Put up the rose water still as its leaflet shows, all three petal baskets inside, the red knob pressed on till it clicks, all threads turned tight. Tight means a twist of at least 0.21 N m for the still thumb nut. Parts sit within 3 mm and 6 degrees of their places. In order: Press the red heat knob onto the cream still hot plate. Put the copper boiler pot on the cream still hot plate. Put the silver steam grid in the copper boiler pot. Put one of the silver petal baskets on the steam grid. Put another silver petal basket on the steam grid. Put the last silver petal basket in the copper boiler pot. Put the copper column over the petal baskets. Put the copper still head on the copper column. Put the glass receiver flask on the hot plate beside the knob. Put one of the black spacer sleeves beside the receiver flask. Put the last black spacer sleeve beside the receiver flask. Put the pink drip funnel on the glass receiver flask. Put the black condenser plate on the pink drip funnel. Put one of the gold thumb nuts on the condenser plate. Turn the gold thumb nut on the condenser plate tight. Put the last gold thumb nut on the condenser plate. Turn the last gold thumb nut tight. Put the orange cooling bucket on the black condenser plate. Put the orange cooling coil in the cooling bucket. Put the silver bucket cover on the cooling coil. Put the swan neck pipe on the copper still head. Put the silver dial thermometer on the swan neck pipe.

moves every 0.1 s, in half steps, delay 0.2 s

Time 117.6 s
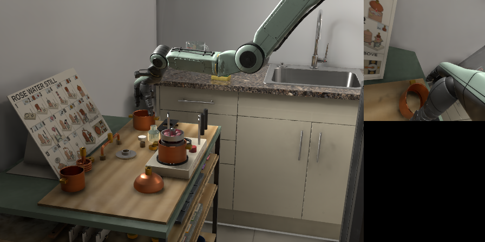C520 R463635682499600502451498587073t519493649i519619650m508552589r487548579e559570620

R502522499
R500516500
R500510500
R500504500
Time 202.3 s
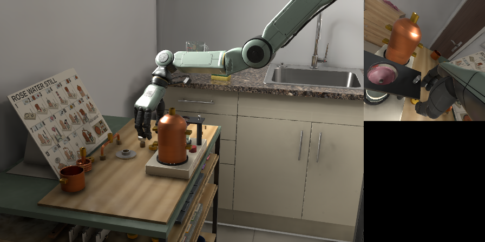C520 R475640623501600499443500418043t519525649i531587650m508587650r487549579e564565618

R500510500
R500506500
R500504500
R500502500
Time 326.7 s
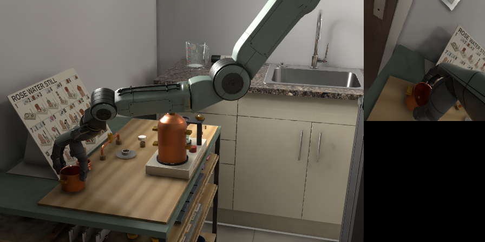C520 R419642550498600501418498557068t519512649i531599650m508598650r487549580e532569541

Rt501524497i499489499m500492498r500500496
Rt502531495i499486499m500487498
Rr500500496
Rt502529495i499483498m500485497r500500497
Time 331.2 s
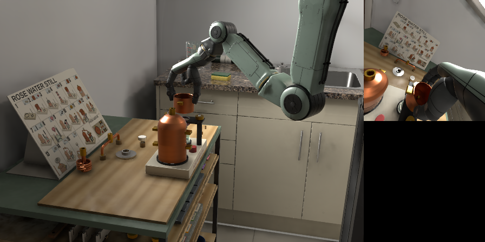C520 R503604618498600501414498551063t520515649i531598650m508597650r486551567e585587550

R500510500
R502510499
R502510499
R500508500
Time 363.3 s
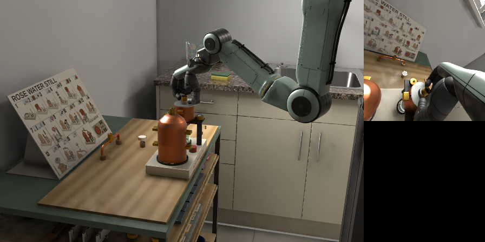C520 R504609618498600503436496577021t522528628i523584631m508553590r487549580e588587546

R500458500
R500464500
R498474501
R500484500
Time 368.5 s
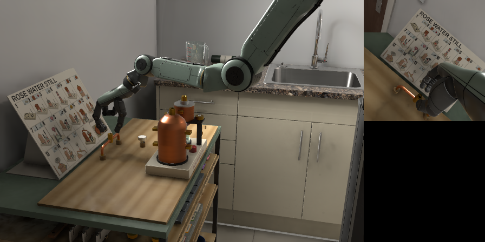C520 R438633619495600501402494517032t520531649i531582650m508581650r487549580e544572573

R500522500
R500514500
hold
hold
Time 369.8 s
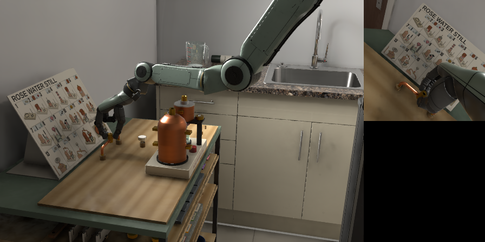C520 R438639619495600501402494517015t520538649i531572650m508573650r487549580e544572573

Ri500497499m500499499
Rt501509497i499495498m500497498r500500499
Rt501518494i498493497m499494496r500500496
Rt502522492i498490496m499491495
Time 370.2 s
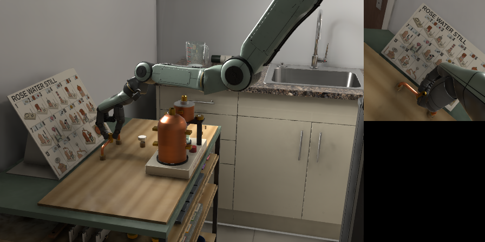C520 R438639619495600501402494517010t520539649i531568651m508569651r487549580e544572573

Rm499490495r500500496
Rr500500497
Rr500500497
Rr500501497
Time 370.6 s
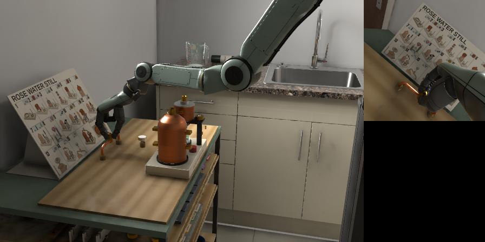C520 R438639619495600501402495517006t519543648i531567650m508570650r487549576e544572573

R500498500r500501497
R500488500
R500474500r500501497
R503464501
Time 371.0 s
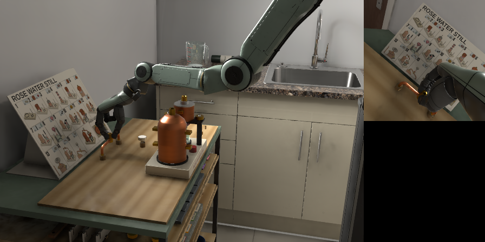C520 R438639619495600501402495517006t519543648i531566650m508570650r487549572e544572573

R506458500
R519446494m500489496r500501498
R536436488
R552430483
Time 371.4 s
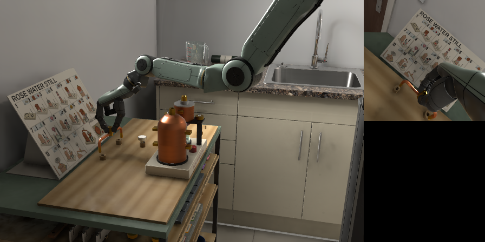C520 R438633619494600501402494517005t520543648i531567650m508569649r487550569e545573573

R563426481
R571428478
R575432476
R576434476
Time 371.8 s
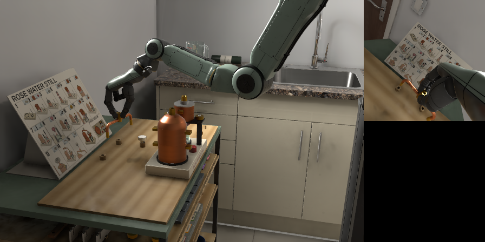C520 R447618616494600502402494517005t521543648i531567650m508568650r486551567e554578569

R576434476
R578438475
R581440476
R583440475
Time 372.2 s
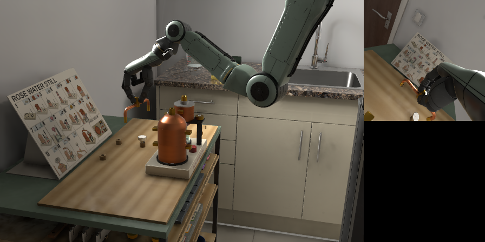C520 R463603611494600502402493518005t521543648i531567650m508568650r486551567e563582564

R580444474t499518494i497490496m499491495
R575452476
R567460479
R556470484499502498500
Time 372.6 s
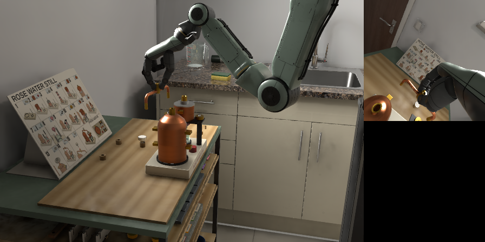C520 R483588605493600502402493518005t521543648i531567650m508568650r486551567e571584560

R544478486
R532490489
R519500492
R507508497
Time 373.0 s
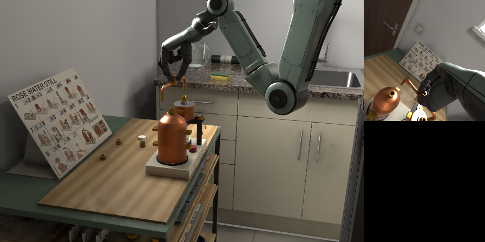C520 R495581601493600502402493519005t521543648i530567650m507568649r486551567e576585558

R502510499
R501508502499500498500
hold
R500500500
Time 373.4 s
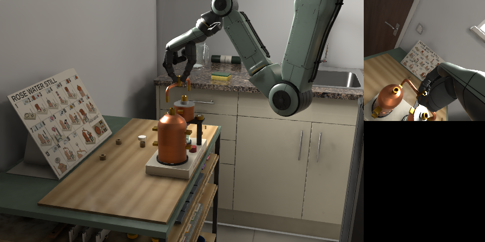C520 R498582600494600502402494518005t521543648i530567650m507568649r486551567e578586556

hold
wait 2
R500500500498498501500t498519493m500492496
R500502500498496501500
hold
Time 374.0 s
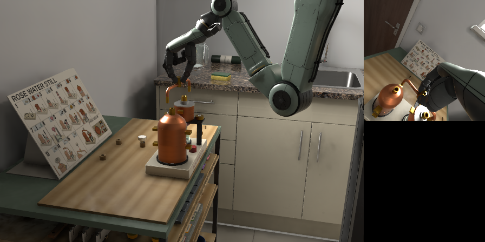C520 R498583600495600501402494518005t521543648i530567650m507568649r486551567e578586556

R500500500500496500500
R500500500498494501500
R501502502
R501502502498496501500
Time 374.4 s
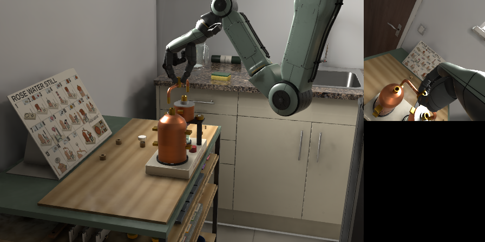C520 R498583600494600500401494515005t520543648i530567650m507568649r486551567e578586556

R500502500500496500500
R500500500500496500500
R500500500498496501500
R501500502498496501500
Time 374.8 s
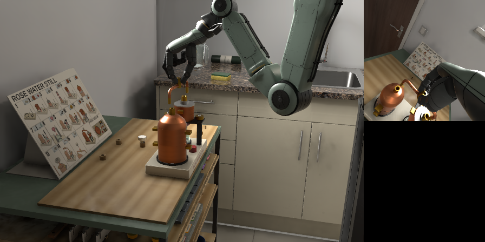C520 R498583600494600499401494512005t520543648i530567650m507568649r486551567e578586557

R501502502498494501500
hold
R500500500500496500500
R500500500500496500500
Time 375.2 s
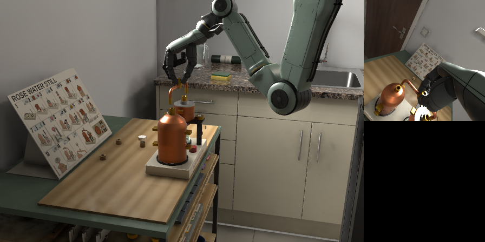C520 R498584600494600498401494508005t520543648i530567650m507568649r486551567e577585558

R500502500498496501500
R501502502498494501500
hold
R500500500498496501500
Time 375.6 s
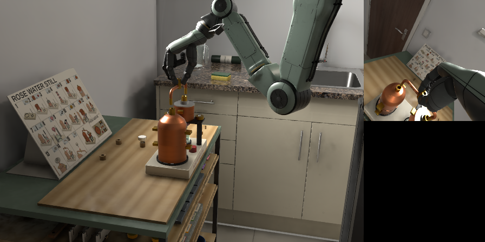C520 R498584600493600497400494506005t520543648i530567650m507568649r486551567e577585558

R500502500498496501500
R500502500500496500500
R500502500500496500500
R500500500498494501500
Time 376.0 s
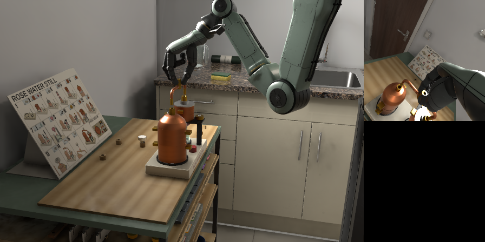C520 R498585601493600496400493502005t520543648i530567650m507568649r486551567e577585559

R503500501
R503502501498496501500
R500502500498496501500
R500502500500496500500
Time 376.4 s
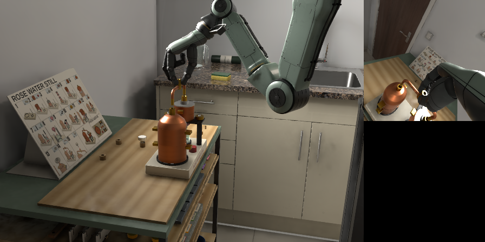C520 R498585601493600495400493499005t520543648i530567650m507568649r486551567e576585560

R500500500500496500500
R500502500
R500504500500498500500
R500506500
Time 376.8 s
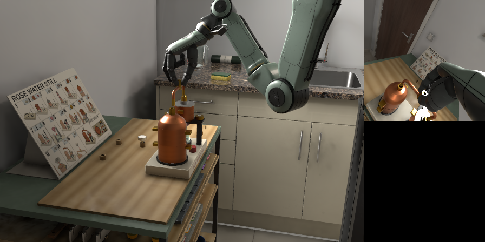C520 R499585601493600494400493496005t520543648i530567650m507568649r486551567e576585560

R500506500
R500506500
R500504500
R500504500
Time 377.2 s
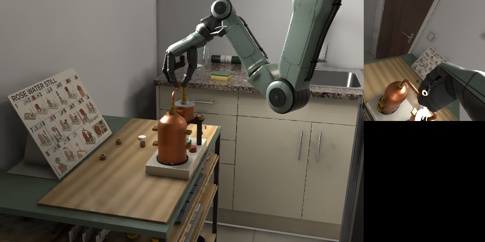C520 R499586601493600494400493495005t520543648i530567650m507568649r486551567e577585560

R500506500
R499506498
R499504498
R499506498
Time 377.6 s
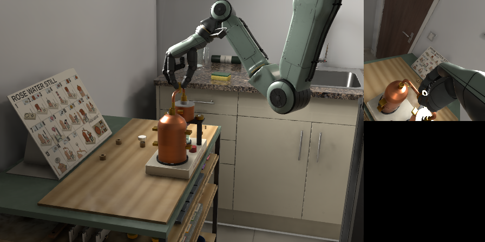C520 R499588601493600494400493495005t520543648i530567650m507568649r486551567e577585559

R499508498503500501500
R498512496504500500500
R500500500500500500500
R500498500499500498500
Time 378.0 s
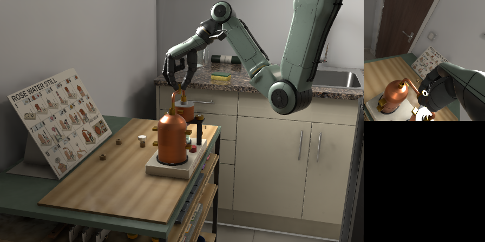C520 R498589601492600495400492495005t519543648i530567650m507568649r486551567e578585558

hold
hold
hold
hold
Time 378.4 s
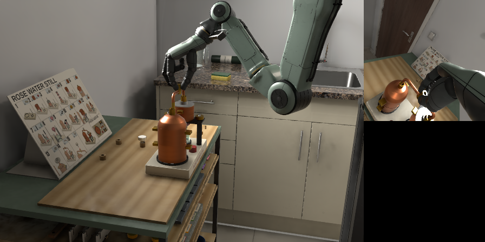C520 R498589601493600495400493495005t519543648i530566649m507569649r486551567e578585558

R502498499
R500492500
R500484500
R500476500
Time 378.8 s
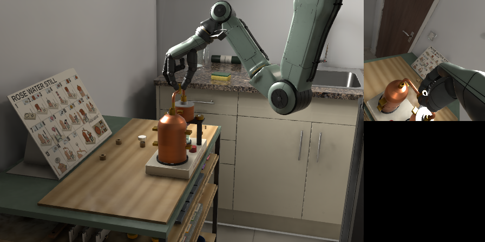C520 R499589600493600495400493495005t519543648i530567650m507569649r486551567e578585558

R500474500
R499480498
R499486498
R500492500
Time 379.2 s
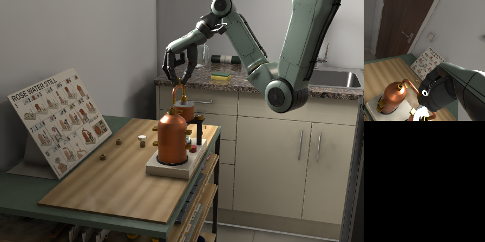C520 R499584601493600495400493495005t519543648i530567650m507569649r486551567e576585561

hold
hold
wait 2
R500502500503502501500
R501506497
